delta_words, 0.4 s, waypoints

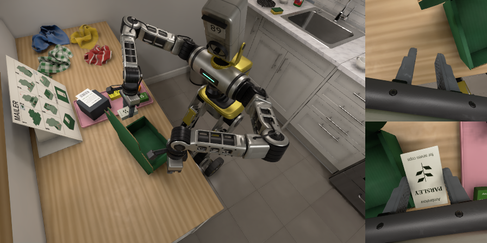R -212 749 581, -20 97 -13, -56 -1 83, 51. L 1 720 291, -14 99 -4, -9 2 100, 30. Base. Camera 864, 6 81 58, 100 -7 0

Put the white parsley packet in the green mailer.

R right 74 up 1 near 92 ccw 4 close 1 L left 10 up 24 near 45 tipaway 5 cw 36 tipleft 5 B500500500
